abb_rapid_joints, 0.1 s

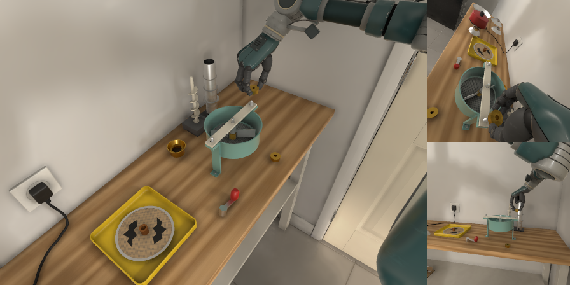R joints 38 56 -39 80 97 -74 -69, 532 -294 193, 1 -1 -100, 25 97 0, 22, tips 15 29 124, 24 66 125, 6 66 125, -10 42 56, -22 41 51. Torso joints 900. Base. Camera 122 220 640, 53 -46 -71, -69 -73 -4
MoveAbsJ [38.3,55.7,-38.9,79.5,96.9,-73.8,-69.5], vmax, fine, tool0;
g_MoveTo 21.8;
Set_thumb [15.2,29.1,123.6];
Set_index [23.5,66.0,125.3];
Set_middle [5.8,65.9,125.1];
Set_ring [-9.9,42.4,56.1];
Set_little [-21.8,41.4,51.0];
Set_torso [900.4];
Set_base [0.0,0.0,0.0];

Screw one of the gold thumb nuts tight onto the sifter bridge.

MoveAbsJ [38.0,55.7,-38.9,79.6,96.9,-73.6,-69.6], vmax, fine, tool0;
g_MoveTo 6.8;
Set_thumb [15.7,42.2,119.7];
Set_index [22.6,59.5,123.6];
Set_middle [6.4,58.9,123.1];
Set_ring [-10.0,42.6,56.0];
Set_little [-21.4,41.5,50.9];
